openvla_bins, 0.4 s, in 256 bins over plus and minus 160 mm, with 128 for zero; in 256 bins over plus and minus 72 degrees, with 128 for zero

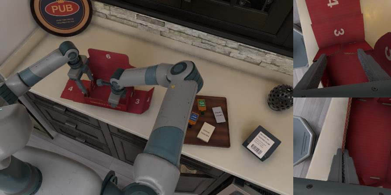R -173 37 1260, -23 46 86, 22 -83 51, 2. L -314 -69 1292, 13 54 83, 27 -83 49, 76. Base. Camera 1151, -1 -52 -85

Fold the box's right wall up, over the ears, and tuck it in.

128 125 125 128 128 128 37 128 128 128 128 128 128 149 128 128 128
